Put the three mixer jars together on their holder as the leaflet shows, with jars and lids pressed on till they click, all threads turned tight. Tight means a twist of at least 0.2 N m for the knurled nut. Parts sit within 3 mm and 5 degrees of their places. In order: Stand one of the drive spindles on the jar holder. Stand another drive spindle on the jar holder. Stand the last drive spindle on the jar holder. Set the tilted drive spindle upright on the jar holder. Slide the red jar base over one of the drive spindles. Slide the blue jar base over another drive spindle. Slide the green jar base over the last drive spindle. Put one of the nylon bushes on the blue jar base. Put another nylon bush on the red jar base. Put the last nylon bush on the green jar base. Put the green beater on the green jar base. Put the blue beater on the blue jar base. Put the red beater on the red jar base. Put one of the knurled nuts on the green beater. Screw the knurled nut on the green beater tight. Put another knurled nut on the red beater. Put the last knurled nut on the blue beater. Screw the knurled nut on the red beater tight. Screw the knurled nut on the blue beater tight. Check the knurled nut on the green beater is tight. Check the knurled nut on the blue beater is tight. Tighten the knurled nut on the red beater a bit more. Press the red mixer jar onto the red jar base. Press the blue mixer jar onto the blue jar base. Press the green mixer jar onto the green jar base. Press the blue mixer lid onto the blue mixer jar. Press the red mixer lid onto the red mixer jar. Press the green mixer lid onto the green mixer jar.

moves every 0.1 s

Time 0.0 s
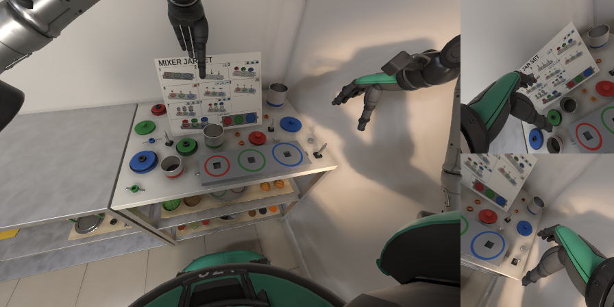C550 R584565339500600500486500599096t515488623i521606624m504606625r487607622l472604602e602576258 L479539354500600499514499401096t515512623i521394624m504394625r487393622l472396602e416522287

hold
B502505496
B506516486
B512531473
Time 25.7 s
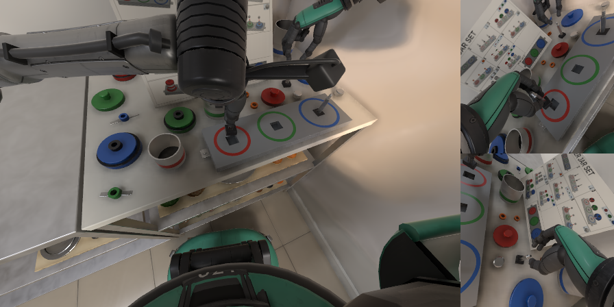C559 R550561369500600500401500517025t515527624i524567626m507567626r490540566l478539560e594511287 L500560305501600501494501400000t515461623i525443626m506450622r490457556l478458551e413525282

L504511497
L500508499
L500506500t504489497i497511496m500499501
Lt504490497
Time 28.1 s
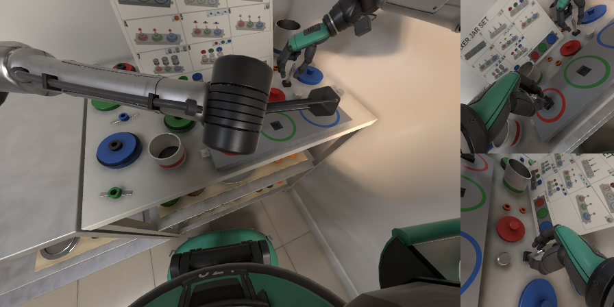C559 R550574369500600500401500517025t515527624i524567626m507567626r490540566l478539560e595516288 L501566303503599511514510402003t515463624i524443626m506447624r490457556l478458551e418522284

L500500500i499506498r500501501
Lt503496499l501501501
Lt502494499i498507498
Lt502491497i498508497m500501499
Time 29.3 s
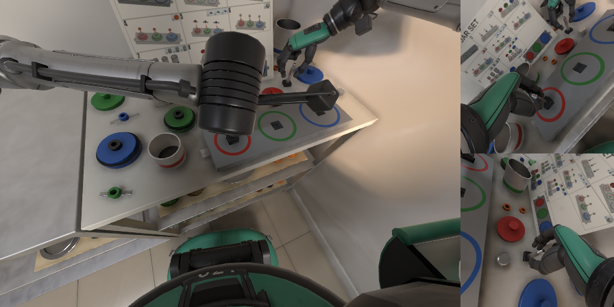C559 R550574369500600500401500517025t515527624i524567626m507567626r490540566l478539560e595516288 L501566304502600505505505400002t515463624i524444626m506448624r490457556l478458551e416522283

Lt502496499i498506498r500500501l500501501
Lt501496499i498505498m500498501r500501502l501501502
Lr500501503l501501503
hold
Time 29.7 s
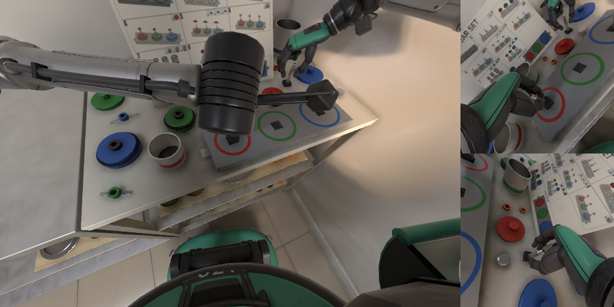C559 R550574369500600500401500517025t515527624i524567626m507567626r490540566l478539560e595516288 L501566304502600505505505400004t515464624i524444626m506447624r490458558l479459553e416522283

L500500500501499499500r500500502
L499501500
L499501500501499499500
L500501500
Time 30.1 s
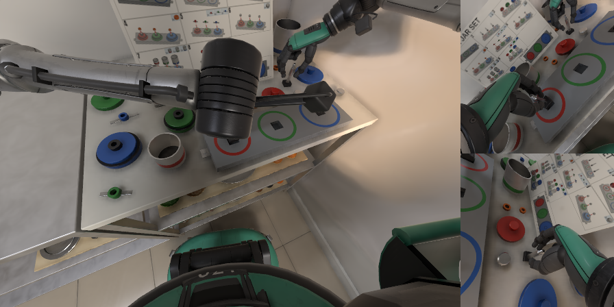C559 R550574369500600500401500517025t515527624i524567626m507567626r490540566l478539560e595516288 L501566304503600506507506400004t515464625i524444626m506446625r490458560l479459554e415522283

L500503500
L500505499t502495499m500501500l500500501
L500506499
L500506500
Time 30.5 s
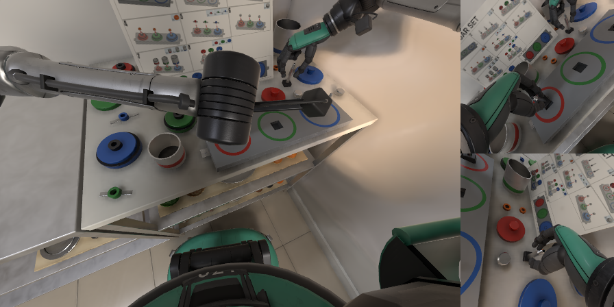C559 R550574369500600500401500517025t515527624i524567626m507567626r490540566l478539560e595516288 L501568304504600507507507400004t515465625i523445626m506447625r490458560l478459555e415523283

L500507500
L499507500i500503499m500499500r500501500
Lt501495499r500501501
Ll501501501
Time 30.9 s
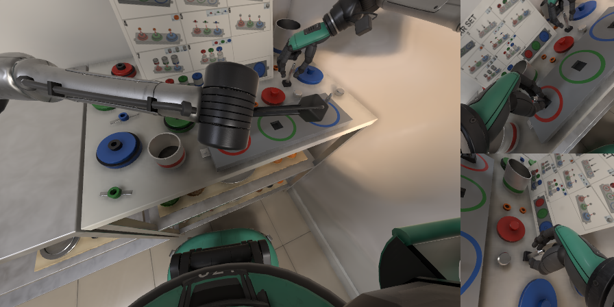C559 R550574369500600500401500517025t515527624i524567626m507567626r490540566l478539560e595516288 L501570304504600507507507400005t515466625i524445625m506446625r490459561l479460556e415524283

Lr500500501
Lt501495499
R500500500500499500500t500504500i500494500m500494500 Lt500498499i500501500
R500500500500498500500 L500500500500498500500t500500499i499500500l500499499
R500500500500498500500t500504501i500494500m500494500 Lt500501500i500499500m500499500
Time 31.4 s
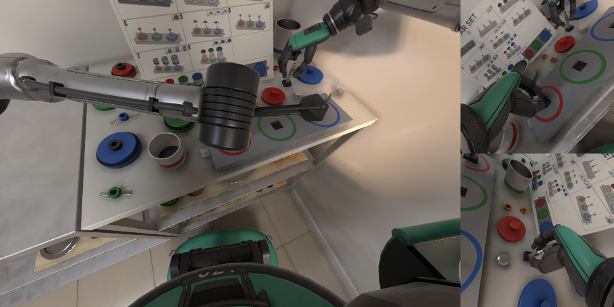C559 R550574368500600500401500515017t515530624i524561626m507562626r490540566l478539560e595516288 L501570304504600507508507401007t515466625i524444626m506446625r490459561l479460555e416524283

Rt500503501i500494500m500494500 Lt500502500i500498500m500498500
R500500500t500504500i500495500m500495500 L500499499t500502500i500498500m500497500
Rt500506500 Lt500503500i500497500m500496500
Rt500505499i499498499m500498499 L500491500t500506500i500492500m500491501r500501501l500500501
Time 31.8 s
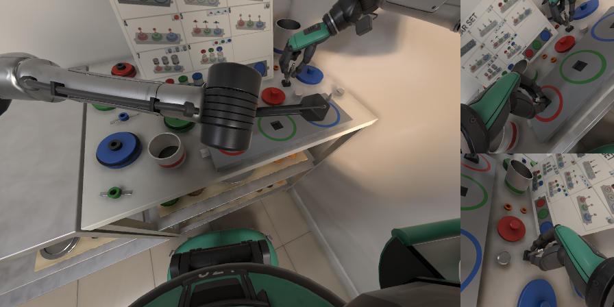C559 R550574369500600500401500515007t515534625i524556626m507557626r490540566l478539560e594516288 L501570304503600507508506401013t515470625i524441626m506442625r490459562l479459555e416524283

Rt500509497i499495498m499495498r500501499l501500499 L500478500t500510500i500487500m500486501r500500502l500500502e502487499
Rt501514495i498492498m499493497r500500497l501500497 L499464500t500511500i500487500m500486501r500500502e499481499
Rt501515494i498492497m499492496 L496454501500502500500t500507500m500491500r500500502l500500502e494478496
Rt501515495i498492497r500500497l501500497 L485457503500507500500t500502500r500500502e481486490
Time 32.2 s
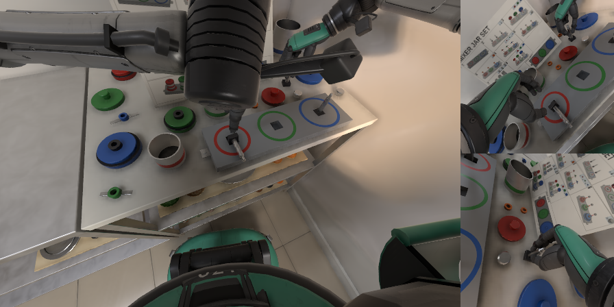C559 R550574369500600500401500515003t515537624i523554625m506555625r490540563l479539557e594517289 L500557304504600507507506400038t515480625i524428626m506428626r490459564l478460557e415518283

Rt501514495i499493497r500500497 L470468507500513499500e459495478
Rr500500497l500500498 L455481510500517498500r500500502l500501501
Rr500500497l500500498 L444486513500519498500
R499492498 L439490514500520498500
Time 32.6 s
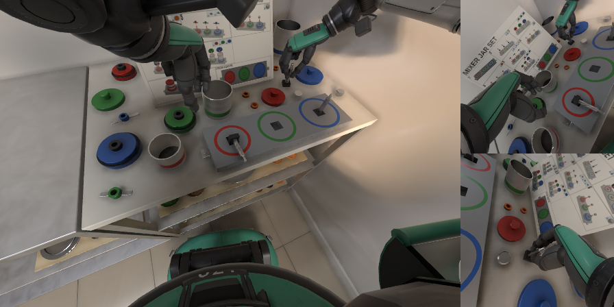C559 R550574369500600500401500515002t515537624i524554625m506555625r491540560l479539554e594517288 L480546309507600505481506402039t515480625i524427626m506427625r490459566l478460559e393519269

R499478497500499500500r500501497l500501498 L438491514500521498500l501501501
R497470489500498500500 L438491515500521498500
R492471476500496500500 L438491518500521499500e473506451
R487478461500494500500t500513496r499501499l500501498e523488478 L440494522500520499500e484503465
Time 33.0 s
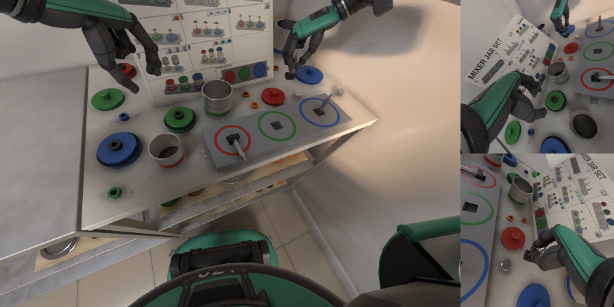C559 R548563362500600500401500510002t515537624i524554625m506555625r491541557l479541552e598513285 L454543316510599502453506412039t515480625i524427626m506427625r490459566l479461560e376524246

R483487449500493500500e527492473 L442498527500520499500e493504482
R480493441500492500500e528497470 L445502533500515500500e498504495
R478496437499492501500t500512496i498494498m500494497r500501499e525503472 L449507538500505501500
R478495438499492501500t500510496i498495498e521504474 L454511543500496502500
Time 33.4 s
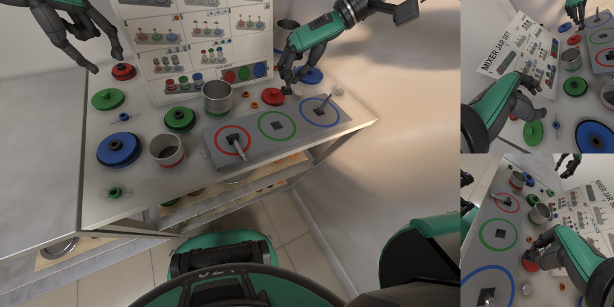C559 R539560337500600500400500499002t515537624i524554625m506555625r490542556l478541551e609511273 L432545331512599499440506420039t515480625i524427626m506427625r490459566l479461560e374526242

R480495441499493500500t500509497m500495498r500502499e517502476 L460515548500490504500
R483497450499494500500i499495498 L466519551501486505500
R487502462498496501500 L472522554501485505500
R492506477499497501500t500510496m500494497 L475523556500485505500
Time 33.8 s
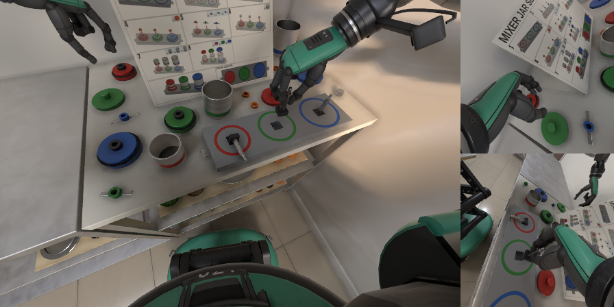C559 R532560318499600500400499492003t515537624i524554625m506555625r490543556l478541551e615513265 L417553353507600500456503410039t515480625i524427626m506427625r490459566l479461560e379528252

R496510490499499500500t500511496i499494498 L477523557500486505500
R499510497 L478522554500487505500
R500508499t500512496i498493498m500493497 L480520550500488505500
R500505500t500513496 L485518539501490504500
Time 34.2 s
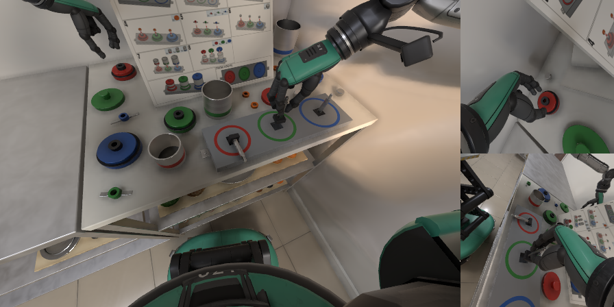C559 R532563317500600499400500491002t515537624i524554625m506555625r490543556l478541551e616514264 L408563374502600499472500404039t515480625i524427626m506427625r490459566l479461560e392528268

L492518524501494503500
Rt500512496m500494497 L497516511
R500499499t499509497i499495498m500495498 L500511504
Rt499507498i499496498m500496498 L501505501
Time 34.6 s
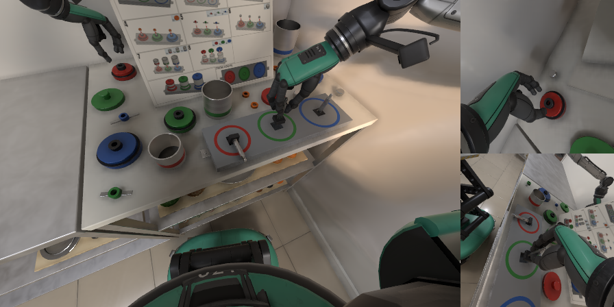C559 R532564317500600499400500491003t515537624i524554625m506555625r490543556l478541551e616514264 L406569379500600500476500403039t515480625i524427626m506427625r490459566l479461560e398530273

Rt499505498i499497498 Le498497498
Rt499505499i499497499m500497499r500500501l500500501
Rr500499501
Rt500509498i499496499m499495498
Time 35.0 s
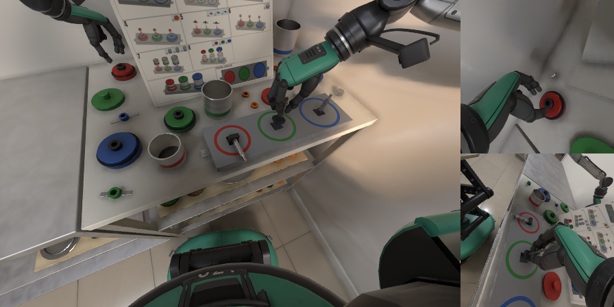C559 R532564317500600499400500491004t515536625i524554625m507556626r490543557l478541551e616514264 L406569379500600500476500403039t515480625i524427626m506427625r490459566l479461560e397529273

R500500500500499501500t500507498m500495498
R501502500500497501500t500505498i499497499m500497498
R501503500500496502500t500503499i499498499m500497499r500500501l501500501
R501503499500496502500t500502499i499499499m500498499r500499502l501499502
